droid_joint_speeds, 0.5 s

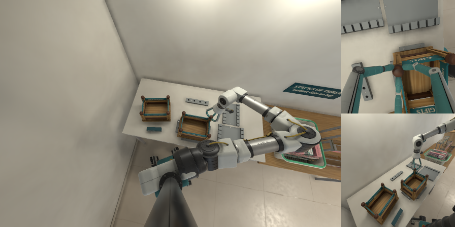R joints 53 108 -71 121 -87 70 85, 269 -457 176, 0 3 -100, -32 95 3, 25, tips 0 -18 199, 15 9 199, -18 11 199. Torso joints 453. Base. Camera 30 -32 1134, 36 -12 -92, -34 -94 -1

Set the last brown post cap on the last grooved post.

[-0.02, -0.01, -0.02, -0.01, -0.02, -0.03, 0.00, 0.94, 0.000, 0.000, 0.000, 0.000, 0.000, 0.000, 0.000, 0.000, 0.000, 0.000, 0.000, 0.000, 0.000]
